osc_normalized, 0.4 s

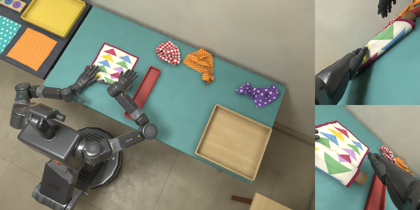R 521 -155 81, 0 -1 -100, 100 2 0, 30, tips 56 104 74, 26 144 97, 4 153 102, -18 145 97, -40 122 85. L 487 83 -14, 50 -11 -86, -84 18 -51, 30, tips 56 -104 75, 27 -144 97, 4 -153 102, -18 -145 98, -40 -123 85. Base. Camera 75 -577 1626, 26 11 -96, 42 -91 1

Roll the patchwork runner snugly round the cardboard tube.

[0.010, -0.039, 0.032, -0.010, 0.009, -0.029, 0.39, 0.000, 0.006, 0.000, 0.000, 0.000, 0.000, 0.000, 0.000, 0.000, 0.000, 0.000, 0.000, 0.000, 0.000, 0.000, 0.000, 0.000, 0.000, 0.000, 0.000, 0.000, 0.39, 0.000, 0.000, 0.000, 0.000, 0.000, 0.000, 0.000, 0.000, 0.000, 0.000, 0.000, 0.000, 0.000, 0.000, 0.000, 0.000, 0.000, 0.000]
